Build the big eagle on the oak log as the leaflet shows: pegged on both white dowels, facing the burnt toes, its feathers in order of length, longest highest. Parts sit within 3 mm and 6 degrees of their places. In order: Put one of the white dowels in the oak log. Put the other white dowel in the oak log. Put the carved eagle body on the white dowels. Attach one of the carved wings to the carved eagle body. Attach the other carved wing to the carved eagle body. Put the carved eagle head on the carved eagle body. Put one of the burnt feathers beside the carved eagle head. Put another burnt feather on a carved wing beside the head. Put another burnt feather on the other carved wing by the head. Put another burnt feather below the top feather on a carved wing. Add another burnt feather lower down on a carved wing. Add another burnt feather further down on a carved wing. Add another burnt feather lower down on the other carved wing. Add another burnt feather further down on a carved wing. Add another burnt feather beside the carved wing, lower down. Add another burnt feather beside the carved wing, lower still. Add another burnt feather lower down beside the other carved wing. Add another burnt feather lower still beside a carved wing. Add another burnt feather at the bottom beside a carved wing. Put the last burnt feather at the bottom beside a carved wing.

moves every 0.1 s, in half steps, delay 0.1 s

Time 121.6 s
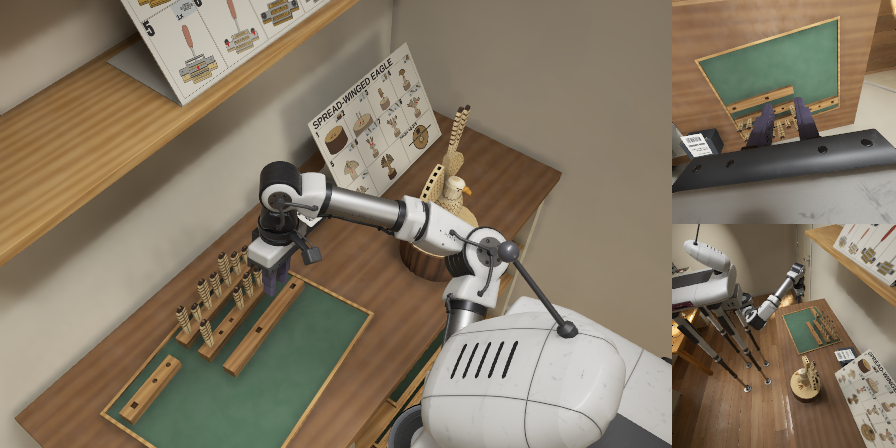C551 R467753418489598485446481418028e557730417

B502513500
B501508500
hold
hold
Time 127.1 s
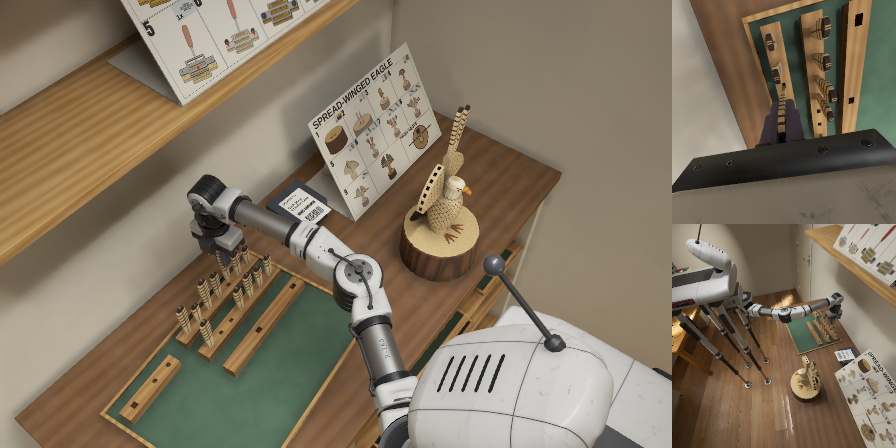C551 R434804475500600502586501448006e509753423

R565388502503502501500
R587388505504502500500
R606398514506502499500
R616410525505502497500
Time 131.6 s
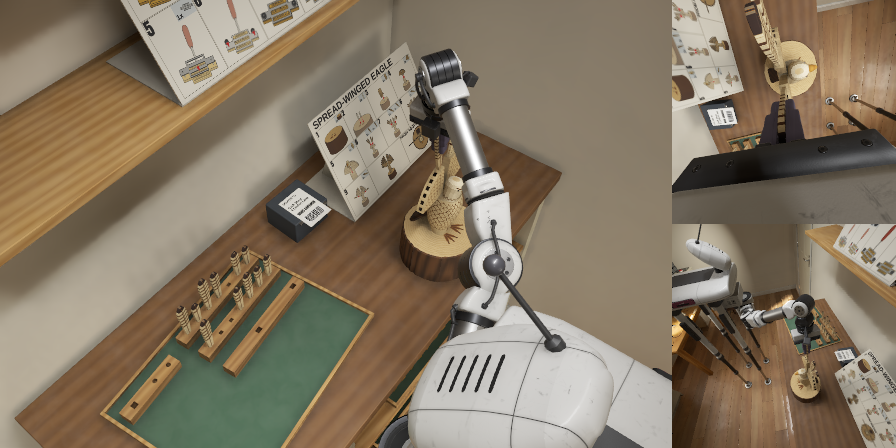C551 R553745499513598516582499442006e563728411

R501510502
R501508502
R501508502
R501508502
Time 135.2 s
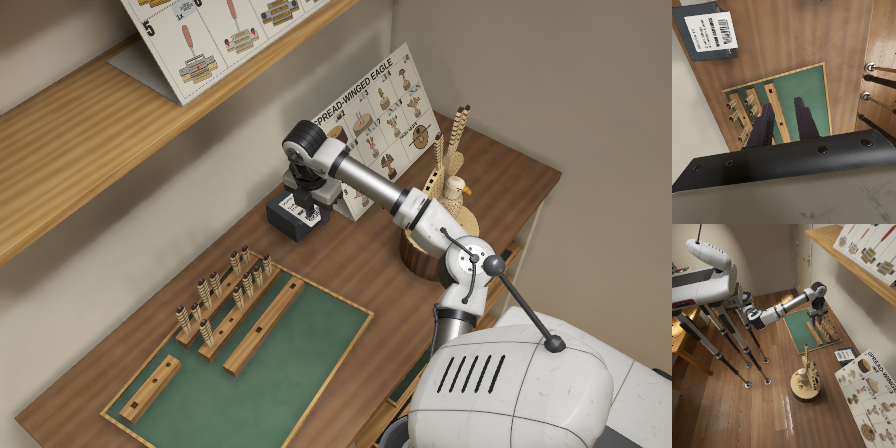C551 R478772470506600507583499445028e548736419

R365556471495498504500
R365556471496496506500
R365554473496496506500
R368554474495498504500
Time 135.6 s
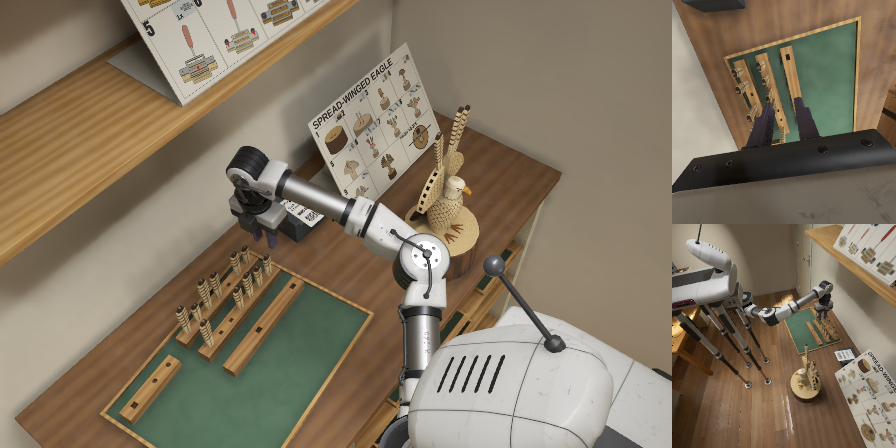C551 R449784464503600503585499447028e527742423

R375552475497498504500
R395548479498498505500
R417542484
R445538491499500503500
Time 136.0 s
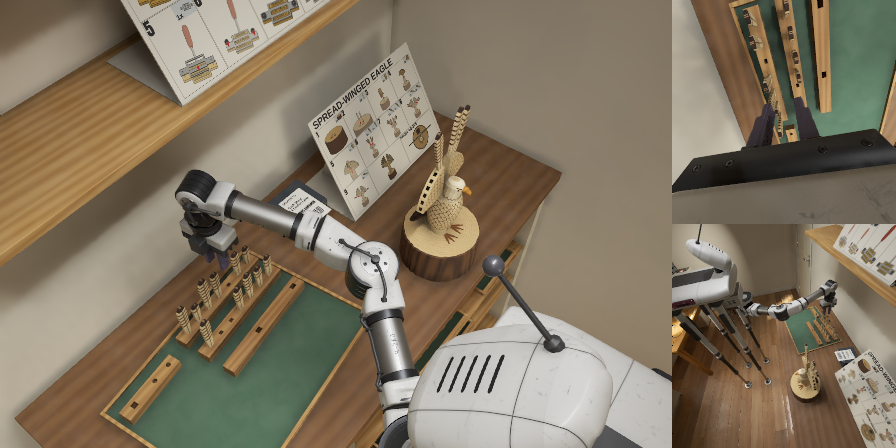C551 R429793460501600501585500447028e508747422

R466534494
R487528500
R496520502
R500510500
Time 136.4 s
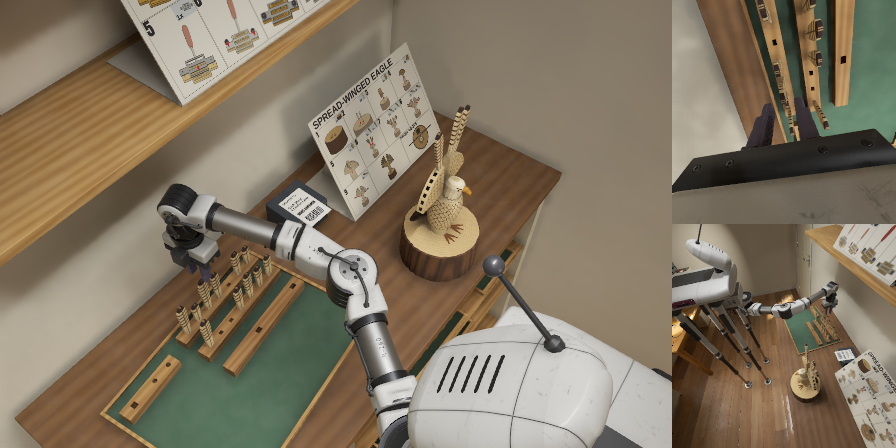C551 R422799459500600501585500448028e505750421

hold
hold
hold
R499516503
R498538501
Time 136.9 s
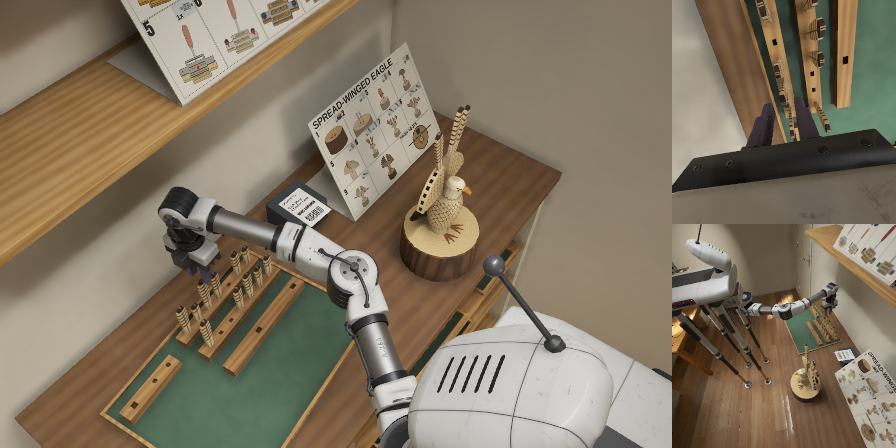C551 R422800459500600501585501448028e505751422

R498560501
R498570501
R499566503499500503500
R500556500
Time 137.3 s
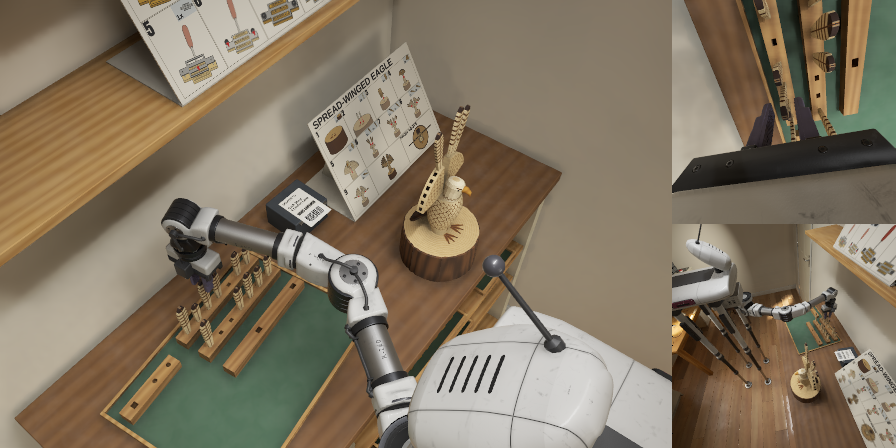C551 R422813459500600501585500448028e505757422

R500538500500500500500
R499524498
R498512501
hold
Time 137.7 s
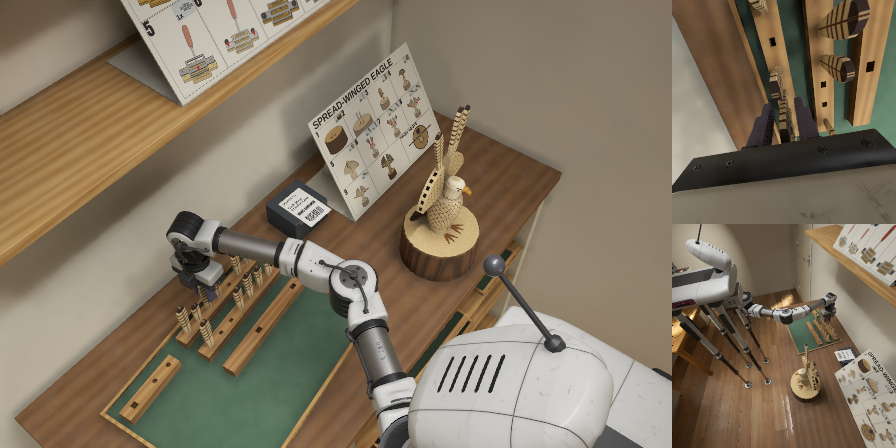C551 R422820459500600501585501448028e505760423

hold
hold
R500500500500500500472
hold
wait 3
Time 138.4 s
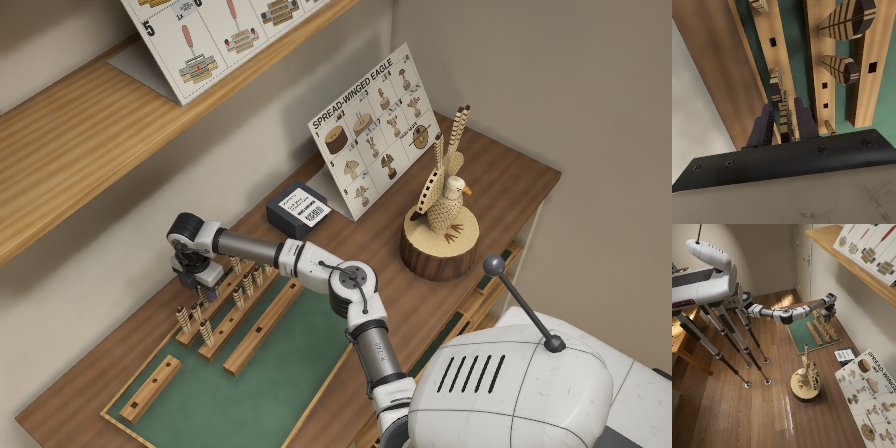C551 R422820459500600501585501448014e505760422

hold
hold
hold
R500494500
R499482498
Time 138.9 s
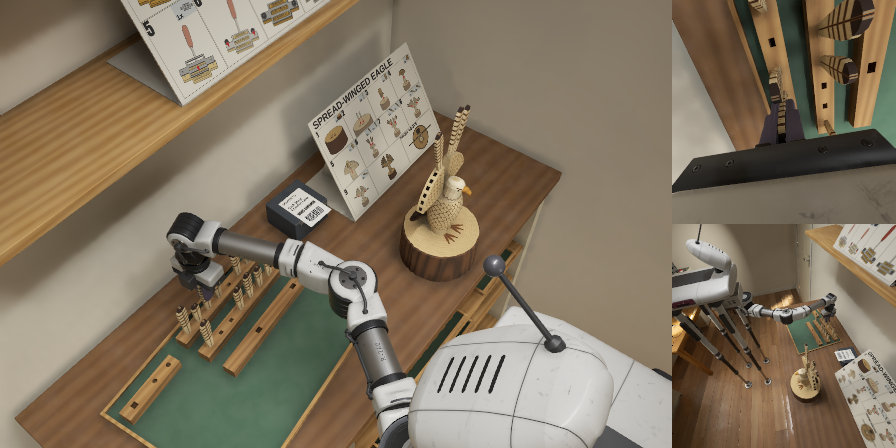C551 R422820459500600501585500448006e505760422

R500466500
R500450500
R507430497
R518408491501500502500
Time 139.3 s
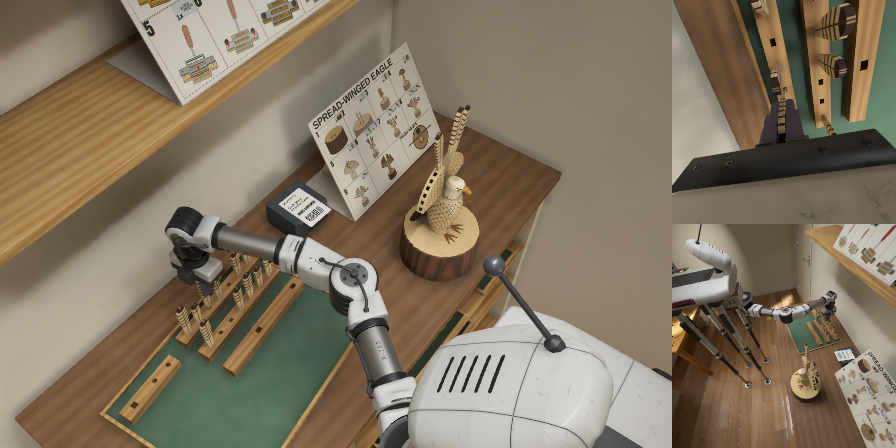C551 R422812459500600501585501448006e506755422

R536390492503500501500
R557382490504502500500
R581388497504502498500e573450501
R601400507505502496500
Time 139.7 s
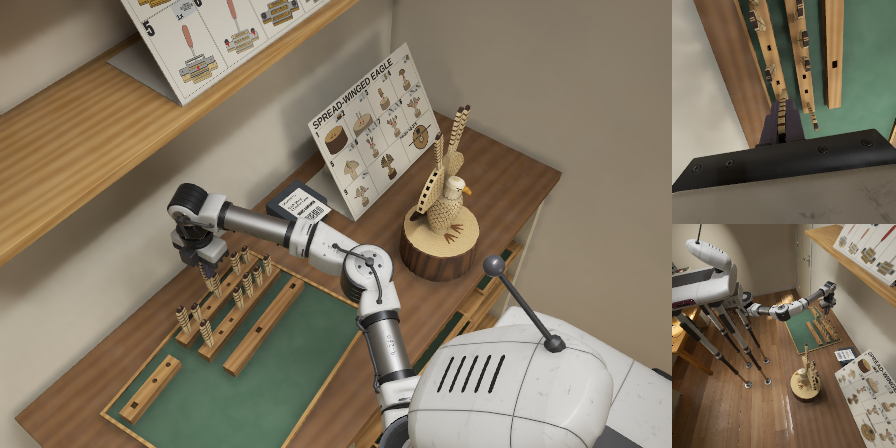C551 R431790457498600504585503447006e517744423

R616418520506502493500
R625432529509502491500
R629442534509502491500
R633446537509502491500
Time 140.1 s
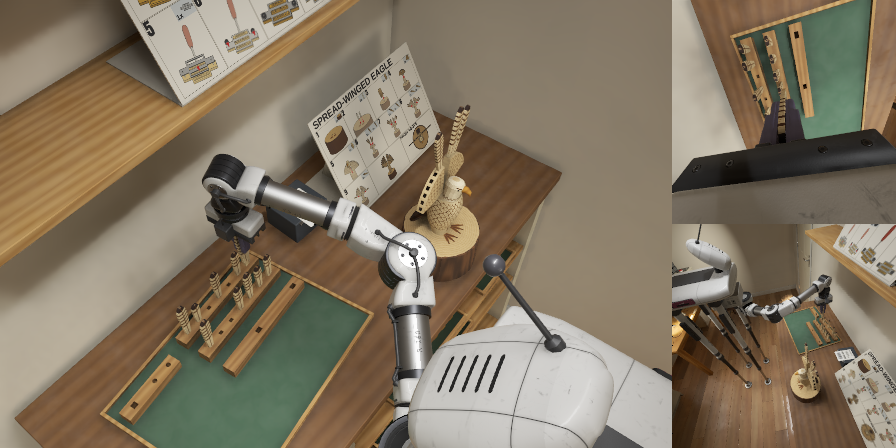C551 R455773462503600509584503446006e536735420

R634448536509502491500
R633448532509502491500
R634448529508502489500
R633446528508502489500
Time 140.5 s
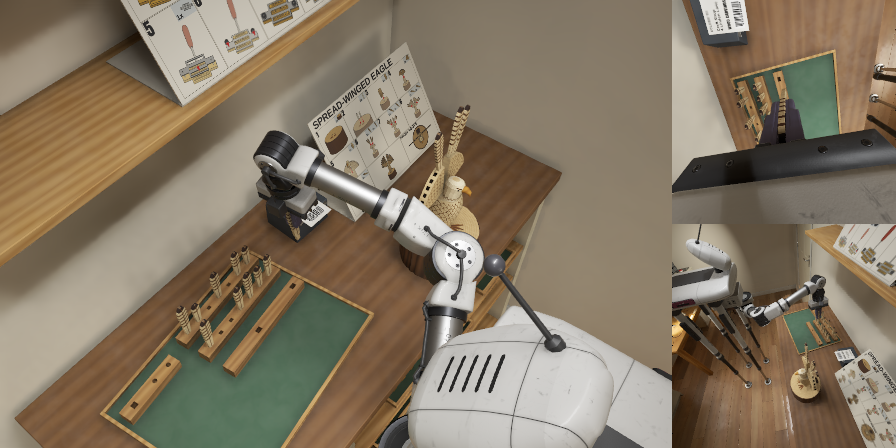C551 R483762469508598516584502445006e554729414

R633446528509502491500
R633446528509502491500e561486466
R634448529508504489500e555498472
R632452535509504491500e549500472
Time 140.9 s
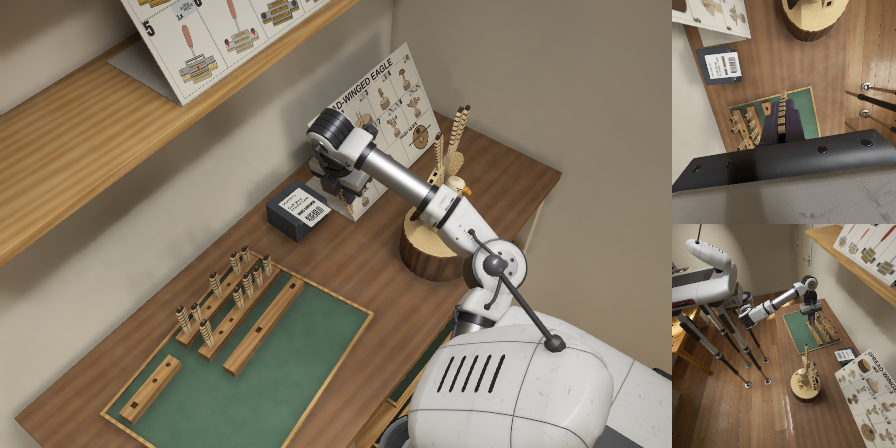C551 R514749475516596522583499444006e568726407

R631460537509502491500e545496470
R628468541509502491500e540498472
R615478541510502493500e533506480
R594492539508502494500e526512485
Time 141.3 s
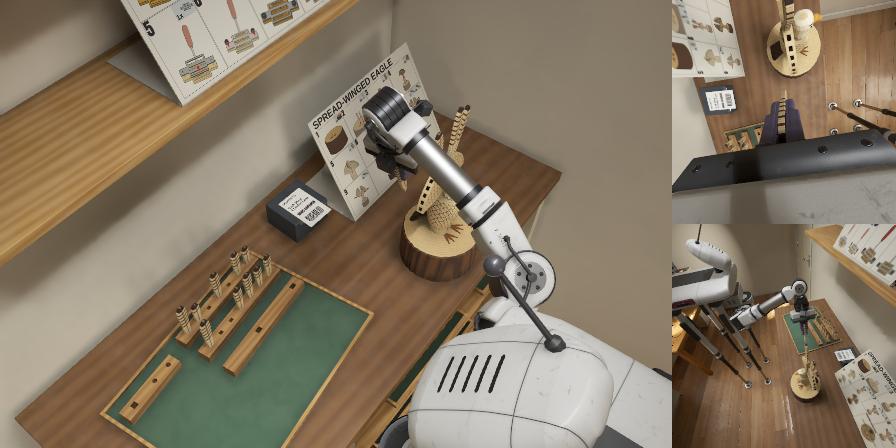C551 R538742483521594527582498442006e576726402

R571506533506500495500
R547516524
R528522518
R512520512
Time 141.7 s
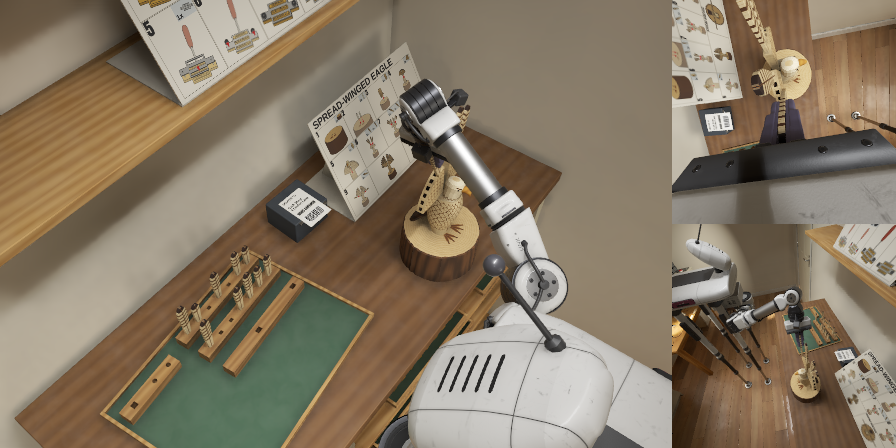C551 R551744489524592531582498442006e579729401

R503512507
R501506502
hold
hold
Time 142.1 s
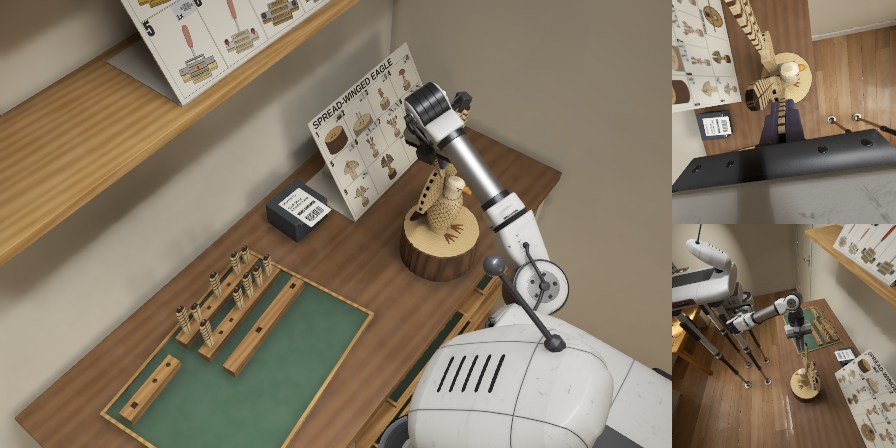C551 R552746490524592531582498442006e580730401

hold
R496500502
R493500503
R490500507
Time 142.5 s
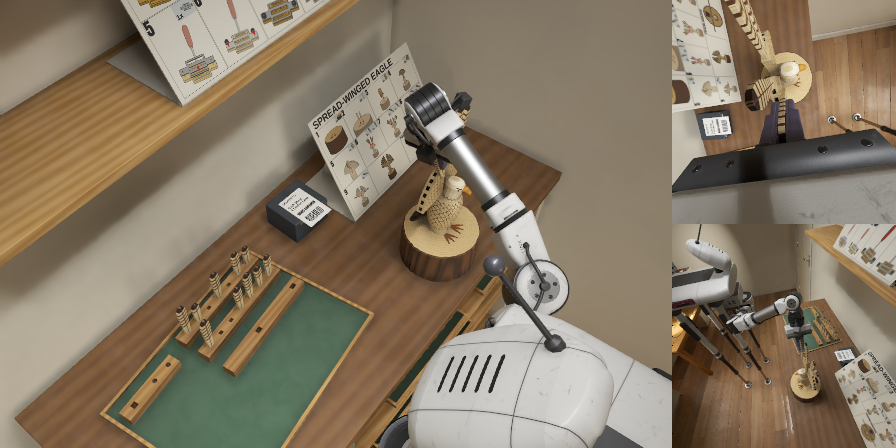C551 R552746490524592531582498442006e579730401

R490500507501500502500
R490500507
R490500507
R490500507
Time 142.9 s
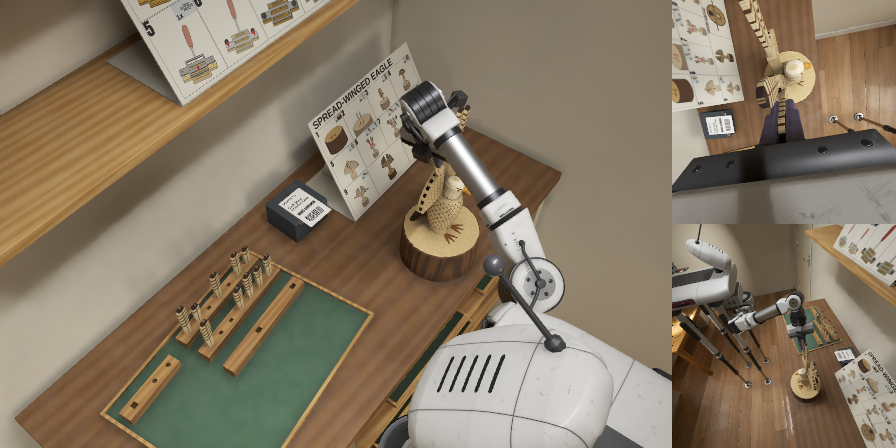C551 R549746492523592531582499442006e578730402

R492502506
R495502504
R497502504
R499504503
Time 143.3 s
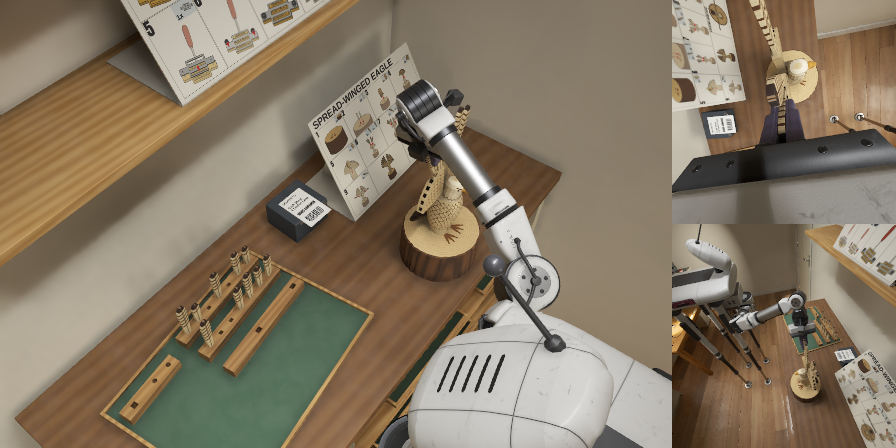C551 R548747493523592531582499442006e576730403

R502506504
R504506503
R503506501
R501506502
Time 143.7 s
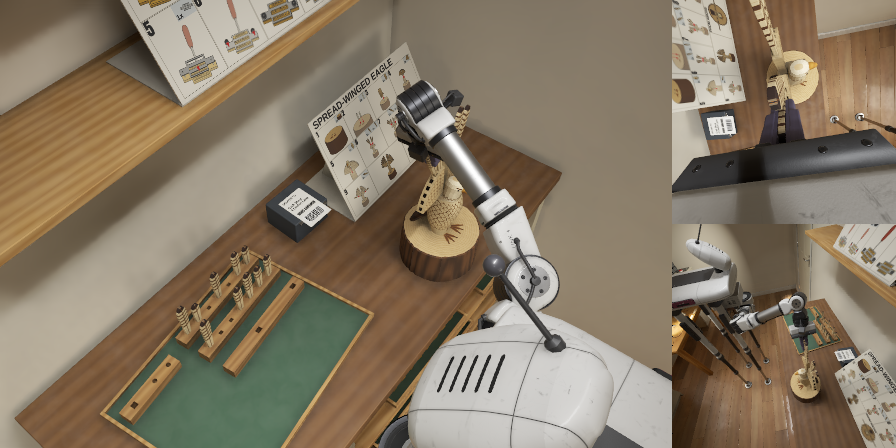C551 R549748493523592531582499442006e577730403

R501506502
R502508504
R504508503
R504508503
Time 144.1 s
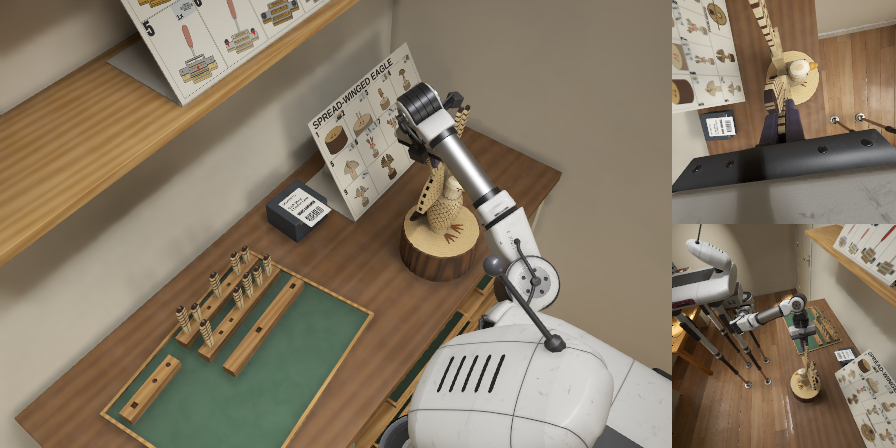C551 R549749494523592531582499442006e577731403

R501508502
R501508502
R502508504
R502508504
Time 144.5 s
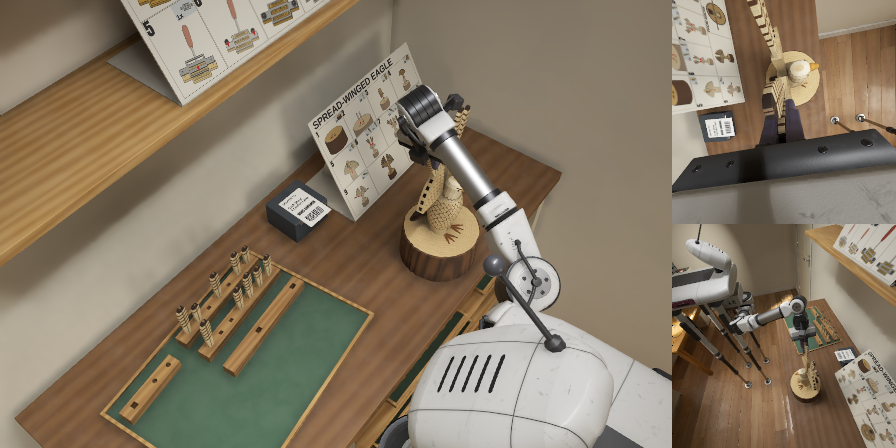C551 R549751494523592531582499442006e577732404

R501506502
R501504502
R500500500
hold
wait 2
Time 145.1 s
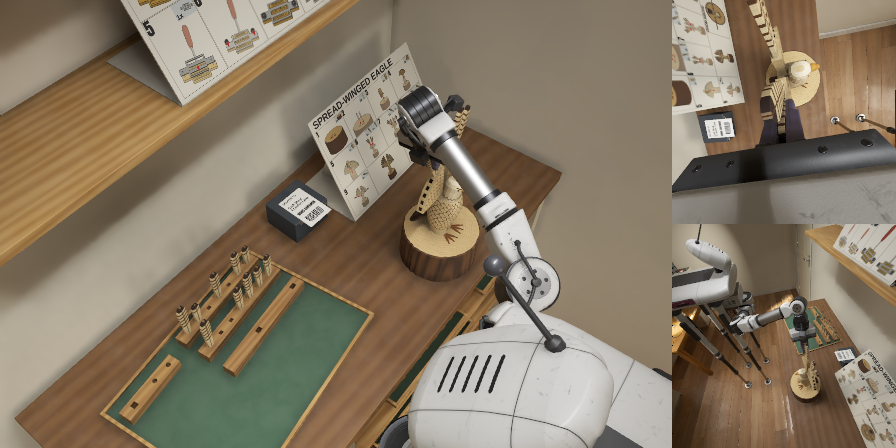C551 R550752495523592531582499442006e577732404

hold
hold
R500500500500500500522
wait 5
R500498500
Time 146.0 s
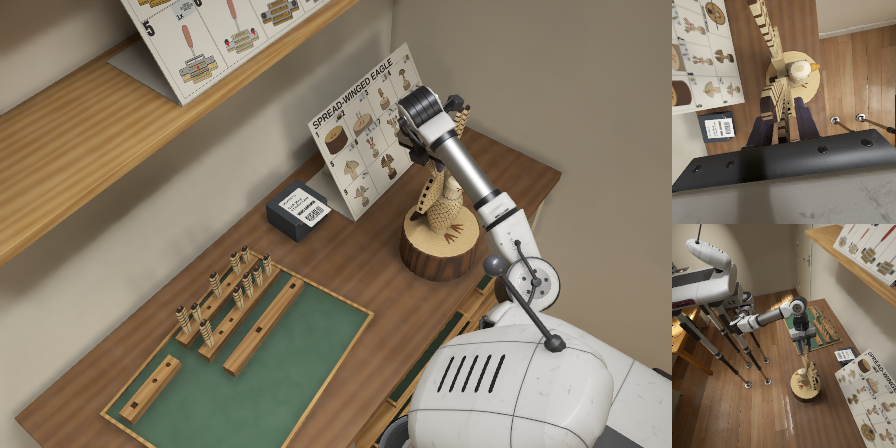C551 R550752495523592531582499442028e577732404

R498490496
R494480492
R487476482
R477478471498500501500
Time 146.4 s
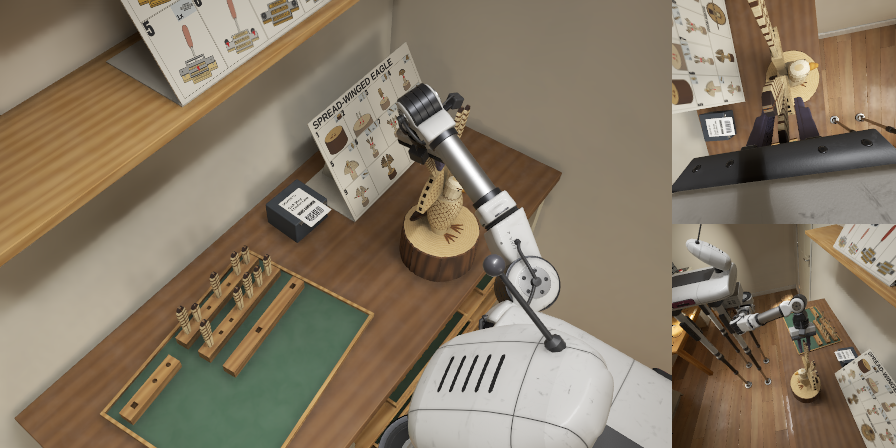C551 R548748492523592531582499442028e577730403

R461496455496500502500
R444516443495500503500
R423534432493500503500e510494489
R404546428492500506500e502494495
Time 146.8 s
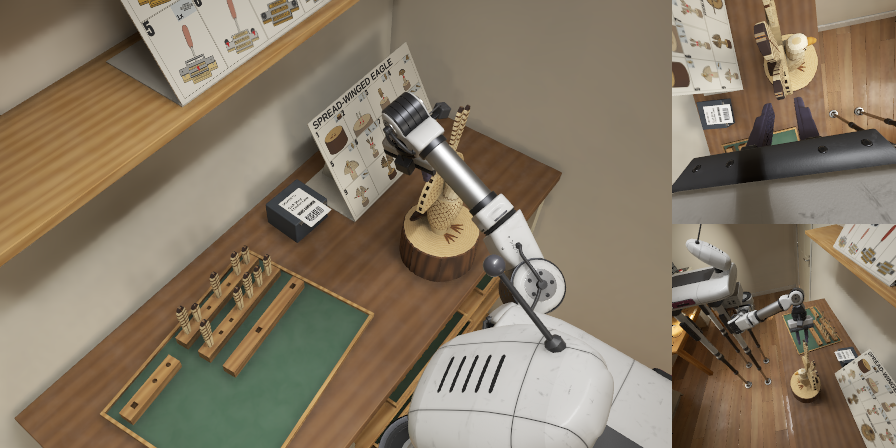C551 R537751482521594528582499442028e579730401

R388550436490498507500
R376550448490498507500
R368548461490498507500
R367546468490498507500
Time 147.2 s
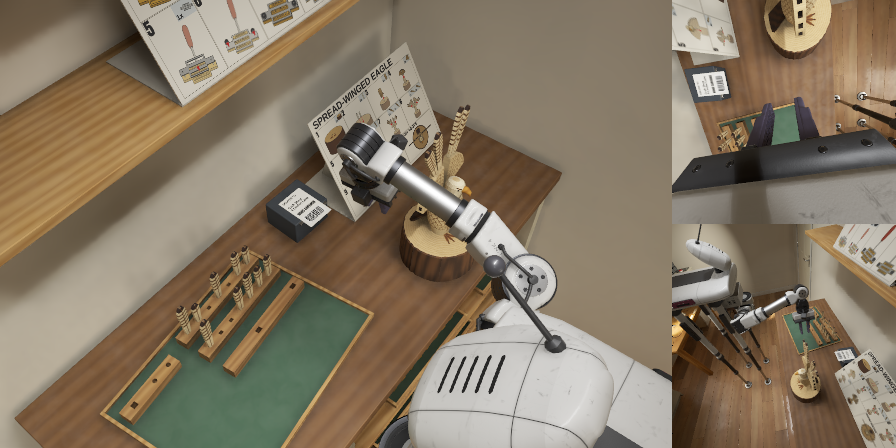C551 R512761470517596523582499443028e573731406

R366546471490498507500
R367546468492498506500
R368546465492498506500
R369546463492498506500e420498527
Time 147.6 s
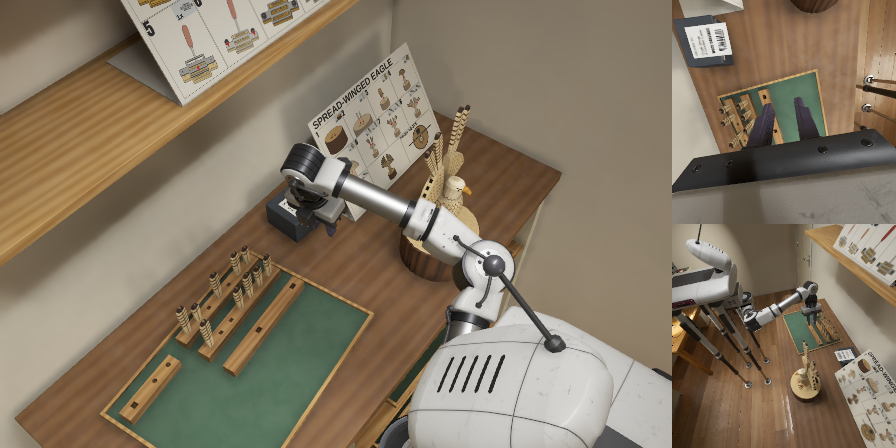C551 R481772462512598516583499445028e556734415

R371548462493498508500e416498524
R371548462493498508500
R369550463491498509500
R368550465490498507500
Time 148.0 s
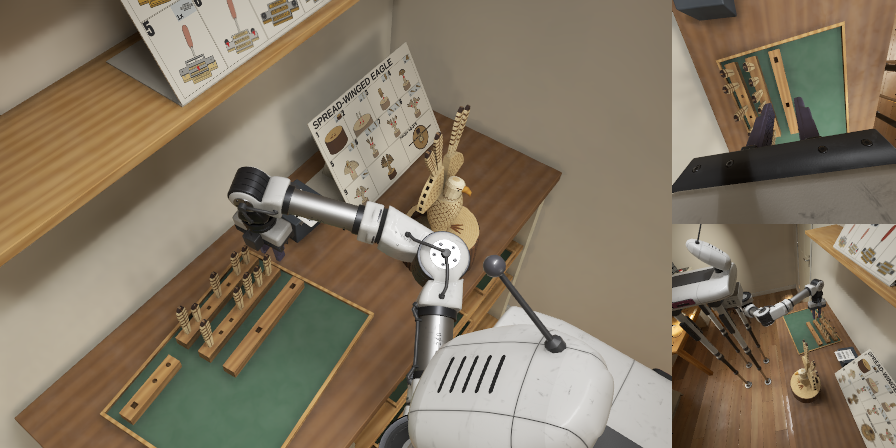C551 R454782454507599509584499446028e538736421

R368546465493498508500
R370546464493498508500
R375544466493498508500
R383544469494498505500
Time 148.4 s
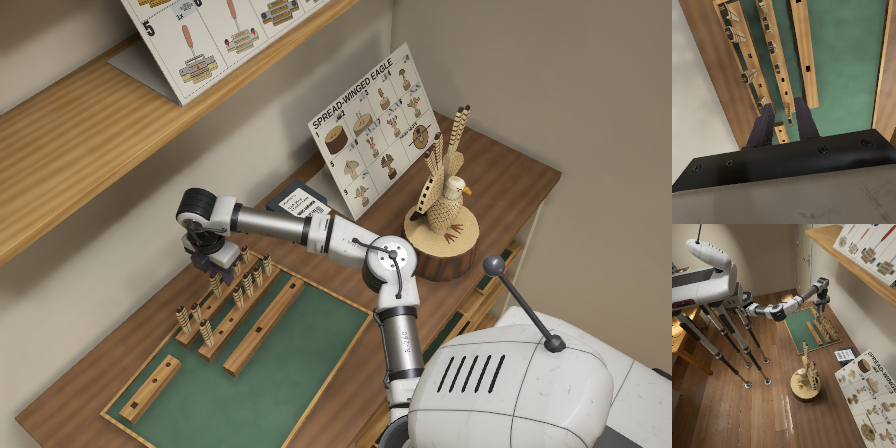C551 R430790448503600504584500447028e516742422

R401540474494498507500
R423538479
R450534488497500504500
R468532493
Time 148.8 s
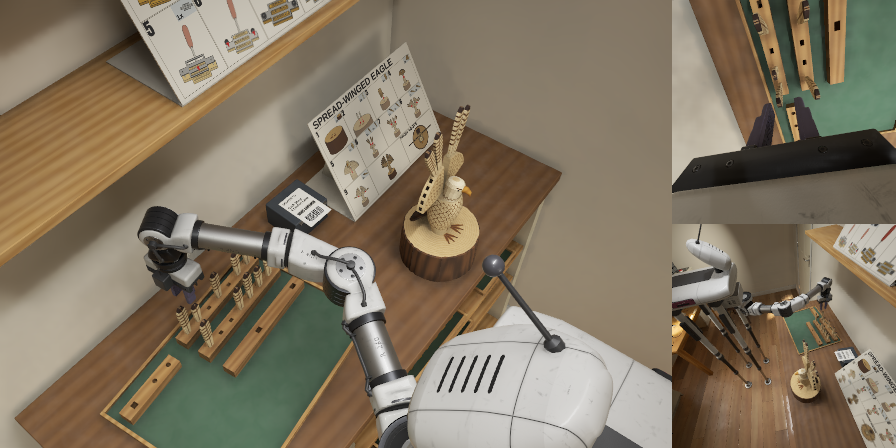C551 R414798443500600501585500447028e501748420

R486526498
R496518500
R500510500
hold
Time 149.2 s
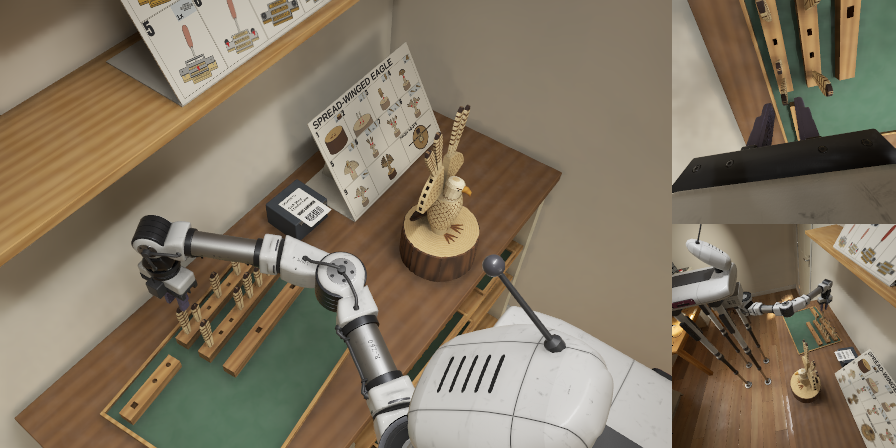C551 R412803443500600501585500447028e499750420

hold
hold
R500518500
R500540500499498503500
R500556500
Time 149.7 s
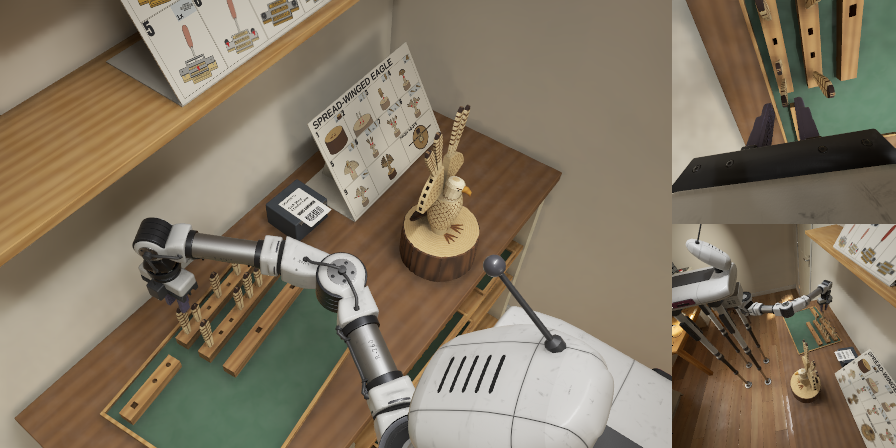C551 R412808442499600500585501448028e500752420

R501554502
R500544500
R500530500
R500514500
